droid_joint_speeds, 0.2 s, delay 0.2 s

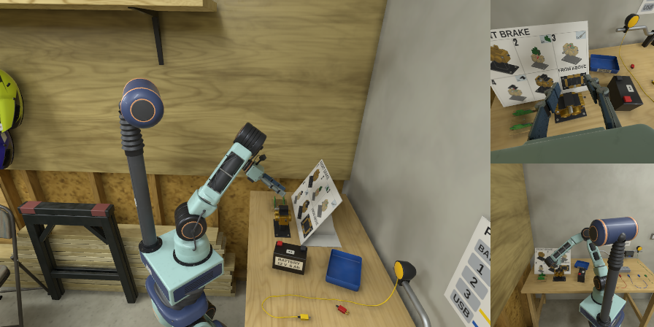R joints 23 37 66 119 91 -92 123, 521 11 1087, 48 -68 -54, -71 -67 22, 60. Torso joints 378. Camera -343 -733 1781, 58 68 -44, 76 -64 2

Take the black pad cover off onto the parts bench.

[0.39, 0.19, 0.52, 0.15, -0.15, -0.04, 0.13, 0.57, -0.004]
